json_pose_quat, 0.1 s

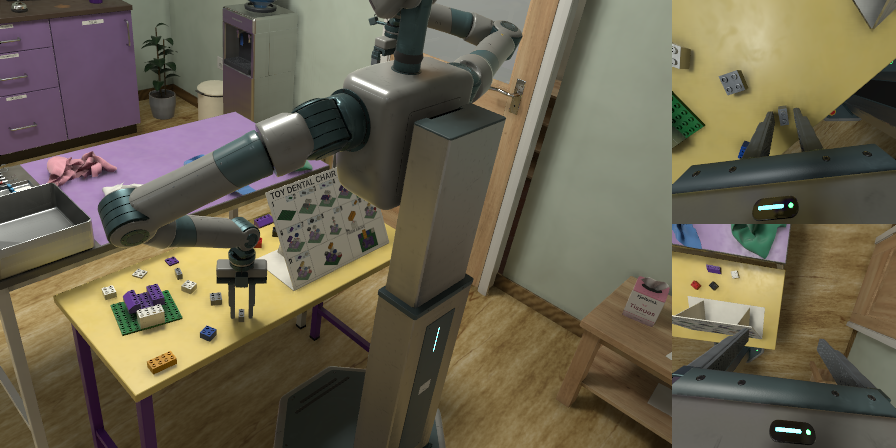R 444 -420 466, 0 0 -100, 0 -100 0, 128. L 250 298 21, -1 0 -100, -60 -80 1, 36. Base. Camera -763 1055 1134, 57 -62 -54, -69 -72 9
{"right": {"position": [0.444, -0.420, 0.466], "rotation": [0.000, 1.000, 0.000, -0.001], "gripper": 0.128}, "left": {"position": [0.250, 0.298, 0.021], "rotation": [0.002, 0.948, -0.319, -0.004], "gripper": 0.036}, "base": [0.000, 0.000, 0.000]}

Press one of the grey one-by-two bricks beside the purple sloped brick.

{"right": {"rotation": [0.001, 1.000, 0.000, -0.001]}, "left": {"position": [0.249, 0.298, 0.021]}}
